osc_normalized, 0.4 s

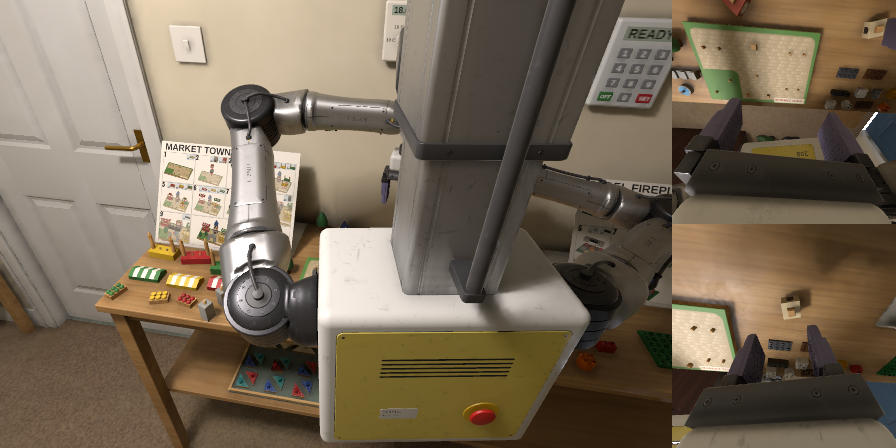R 388 -256 138, 0 0 -100, 11 -99 0, 54. L 333 -38 278, 0 0 -100, -30 -95 0, 94. Base. Camera -351 141 676, 83 -3 -56, -2 -100 1

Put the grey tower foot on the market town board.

[-0.023, -0.030, -0.089, 0.000, 0.000, 0.000, -0.15, 0.031, 0.161, -0.017, 0.000, -0.001, 0.041, -0.40, 0.000, 0.000, 0.000]
